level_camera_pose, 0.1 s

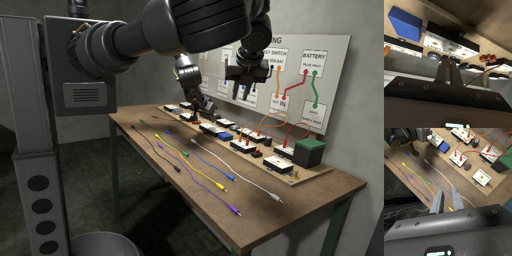R 155 140 732, 2 85 53, 100 1 -7, 20. L 116 331 1105, 49 69 53, -74 0 68, 11. Base. Camera 415, 2 33 94, 100 -6 0
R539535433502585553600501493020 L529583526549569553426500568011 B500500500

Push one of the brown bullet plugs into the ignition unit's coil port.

R539535433503585553600501493020 L529584527549569553426500568000
